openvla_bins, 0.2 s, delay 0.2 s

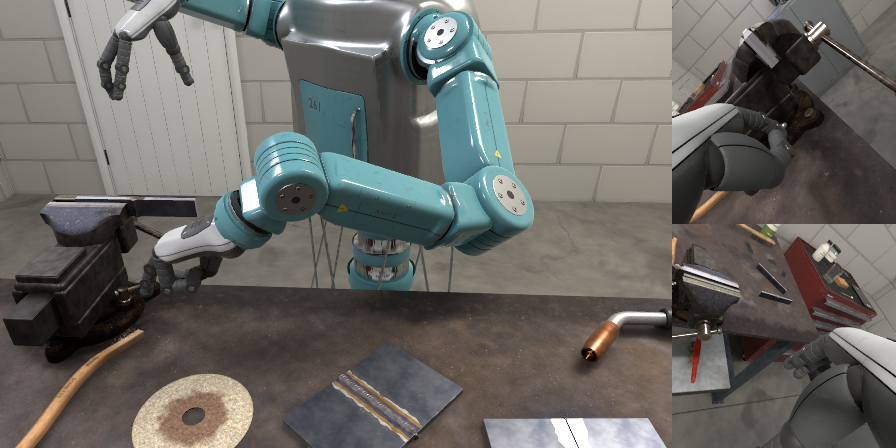R -289 -220 809, 3 87 48, -77 33 -55, 96, tips 15 -12 123, 21 106 124, 4 106 125. L -174 97 617, -14 86 49, 99 16 0, 0, tips 32 -78 95, 29 -108 122, 6 -40 64. Camera 1304, -3 -87 -48

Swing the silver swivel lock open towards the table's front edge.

128 128 128 128 128 128 255 128 128 128 128 128 128 128 128 128 128 121 124 128 128 128 0 128 128 128 128 128 128 128 128 128
